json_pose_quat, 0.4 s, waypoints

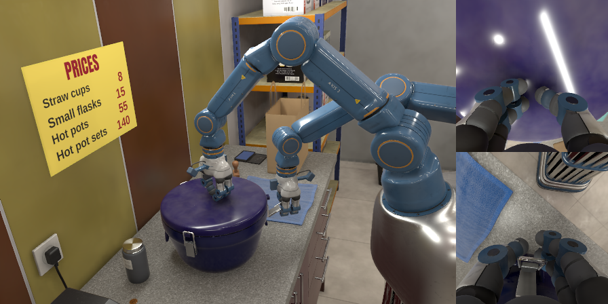R 256 382 119, 3 1 -100, -100 -7 -3, 7, tips 0 -16 117, 15 14 117, -15 14 117. L 262 590 203, 1 1 -100, 82 58 2, 8, tips 0 16 115, 15 -15 117, -15 -15 117. Camera -752 674 757, 91 -12 -39, -15 -99 -7
{"right": {"position": [0.256, 0.382, 0.119], "rotation": [0.014, -0.730, 0.683, -0.009], "gripper": 0.007, "thumb": [0.000, -0.016, 0.117], "index": [0.015, 0.014, 0.117], "middle": [-0.015, 0.014, 0.117]}, "left": {"position": [0.262, 0.590, 0.203], "rotation": [0.003, 0.459, 0.889, 0.009], "gripper": 0.008, "thumb": [0.000, 0.016, 0.115], "index": [0.015, -0.015, 0.117], "middle": [-0.015, -0.015, 0.117]}}

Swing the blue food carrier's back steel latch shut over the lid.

{"right": {"position": [0.258, 0.396, 0.144], "rotation": [0.013, -0.753, 0.658, -0.013], "gripper": 0.011, "thumb": [0.000, -0.018, 0.116], "index": [0.015, 0.016, 0.117], "middle": [-0.015, 0.016, 0.117]}, "left": {"position": [0.260, 0.588, 0.189], "rotation": [-0.001, 0.458, 0.889, 0.000], "gripper": 0.016, "thumb": [0.000, 0.022, 0.118], "index": [0.014, -0.016, 0.117], "middle": [-0.015, -0.017, 0.119]}}
